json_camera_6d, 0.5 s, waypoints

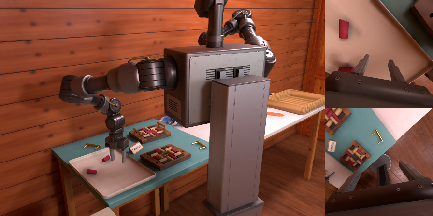R 225 -72 1518, 1 95 31, 99 -6 16, 110. L -226 265 1446, 2 95 32, 92 11 -37, 55. Base. Camera 766, -1 -95 -32
{"right": {"position": [0.225, -0.072, 1.518], "rotation": [-0.169, -0.308, 0.936, 0.986, -0.064, 0.157], "gripper": 0.110}, "left": {"position": [-0.226, 0.265, 1.446], "rotation": [0.389, -0.300, 0.871, 0.921, 0.107, -0.375], "gripper": 0.055}, "base": [0.000, 0.000, 0.000]}

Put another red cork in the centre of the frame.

{"right": {"position": [0.226, -0.072, 1.518], "rotation": [-0.168, -0.308, 0.936, 0.986, -0.064, 0.156], "gripper": 0.110}, "left": {"position": [-0.358, 0.282, 1.411], "rotation": [0.227, -0.312, 0.923, 0.974, 0.053, -0.222], "gripper": 0.055}, "base": [0.000, 0.000, 0.000]}
